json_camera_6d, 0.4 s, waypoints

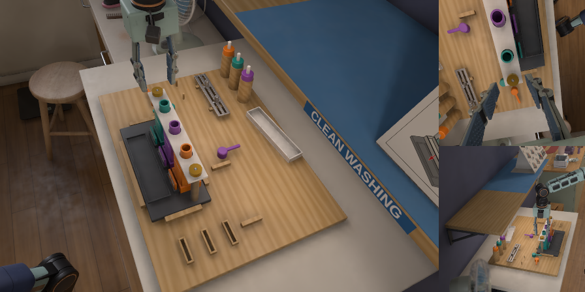R -144 -157 739, -7 61 79, -89 32 -33, 56. Base. Camera 671, 8 -62 -78
{"arm": {"position": [-0.144, -0.157, 0.739], "rotation": [0.451, 0.725, -0.521, -0.890, 0.320, -0.326], "gripper": 0.056}, "base": [0.000, 0.000, 0.000]}

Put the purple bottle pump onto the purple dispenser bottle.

{"arm": {"position": [-0.104, -0.172, 0.738], "rotation": [0.771, 0.566, -0.291, -0.637, 0.688, -0.348], "gripper": 0.056}, "base": [0.000, 0.000, 0.000]}
